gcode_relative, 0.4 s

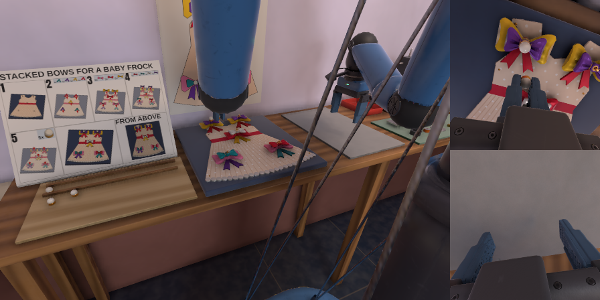R 391 -368 69, 0 0 -100, -100 3 0, 94. L 549 49 72, -1 0 -100, 9 -100 0, 13. Base. Camera -182 334 389, 80 -33 -50, -39 -92 -1

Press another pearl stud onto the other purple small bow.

T2 G91 G1 X32.2 Y-51.9 Z2.9 A0.0 B0.0 C0.0 S0.0
